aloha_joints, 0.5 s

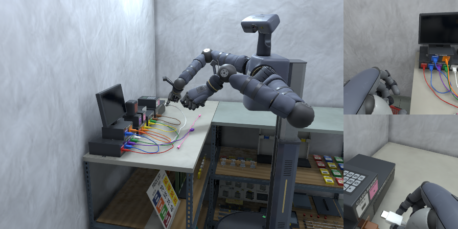R joints 102 40 -127 100 -123 90 -6, 587 -340 119, 47 -10 -88, -16 -99 3, 7, tips 16 31 125, 16 60 126, 6 44 65, -10 42 58, -22 41 53. L joints 132 110 -109 134 -95 69 -123, 399 360 289, 17 -47 -86, -94 -34 0, 15, tips 17 -26 106, 17 -69 108, 6 -43 74, -10 -40 66, -21 -40 59. Torso joints 767. Base. Camera 358 1631 636, 10 -95 -29, -99 -10 0
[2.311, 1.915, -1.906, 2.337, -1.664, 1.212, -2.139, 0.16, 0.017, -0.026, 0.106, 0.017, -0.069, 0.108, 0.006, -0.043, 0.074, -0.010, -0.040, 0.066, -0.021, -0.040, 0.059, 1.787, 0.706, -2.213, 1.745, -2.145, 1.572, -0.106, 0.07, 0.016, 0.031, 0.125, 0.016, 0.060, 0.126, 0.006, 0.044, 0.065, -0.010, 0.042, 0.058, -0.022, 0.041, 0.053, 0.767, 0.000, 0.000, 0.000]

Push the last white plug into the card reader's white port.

[2.309, 1.919, -1.910, 2.340, -1.669, 1.208, -2.139, 0.16, 0.017, -0.026, 0.106, 0.017, -0.069, 0.108, 0.006, -0.043, 0.075, -0.010, -0.040, 0.066, -0.021, -0.040, 0.059, 1.733, 0.699, -2.156, 1.642, -2.190, 1.527, -0.207, 0.00, 0.018, 0.039, 0.123, 0.017, 0.052, 0.124, 0.006, 0.044, 0.065, -0.011, 0.042, 0.058, -0.021, 0.040, 0.053, 0.769, 0.000, 0.000, 0.000]
